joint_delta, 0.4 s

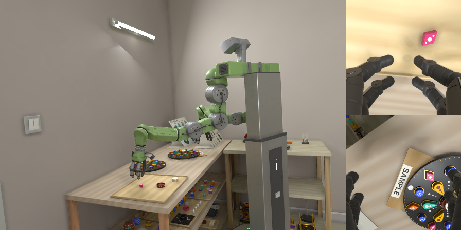R joints -19 -11 78 42 125 142 53, 495 -55 119, 0 0 -100, 0 100 0, 126, tips 18 -74 147, 18 74 147, -18 74 147, -18 -74 147. L joints 70 2 64 34 43 -110 -88, 289 677 61, 17 11 -98, -58 82 -1, 28, tips 18 22 147, 18 -22 147, -18 -22 147, -18 22 147. Torso joints 690. Base. Camera -940 1307 497, 80 -60 -7, -60 -80 -7

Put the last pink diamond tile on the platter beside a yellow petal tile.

R501500500500500500500500 L549547442481496510393501t500499500i500500500m500500500r500500500 B500500500
